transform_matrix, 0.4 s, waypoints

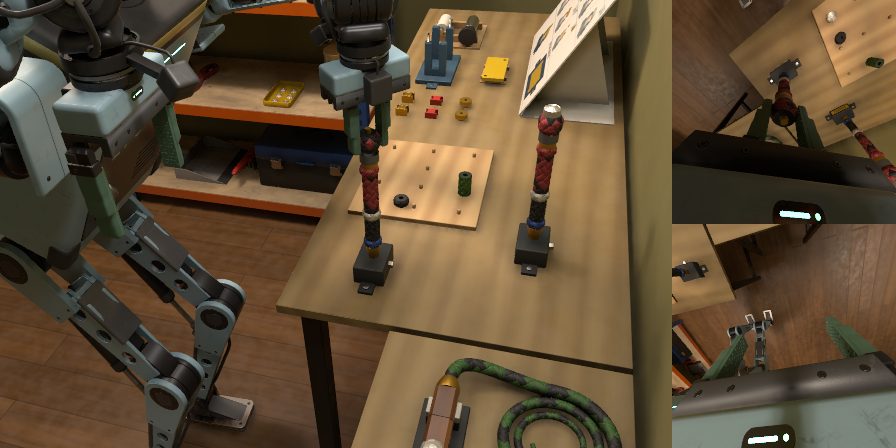R 382 -387 368, 0 0 -100, 0 -100 0, 110. L 523 -68 247, 0 0 -100, 72 69 0, 33. Base. Camera 750 -844 741, -27 74 -62, 95 29 -7
right matrix: 1.000 0.000 0.001 0.382 0.000 -1.000 0.000 -0.387 0.001 0.000 -1.000 0.368; gripper: 0.110
left matrix: -0.691 0.723 0.002 0.523 0.723 0.691 0.000 -0.068 -0.002 0.002 -1.000 0.247; gripper: 0.033
base: 0.000 0.000 0.000

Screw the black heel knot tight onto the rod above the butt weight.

left matrix: -0.693 0.721 0.002 0.523 0.721 0.693 0.000 -0.068 -0.001 0.001 -1.000 0.245; gripper: 0.045
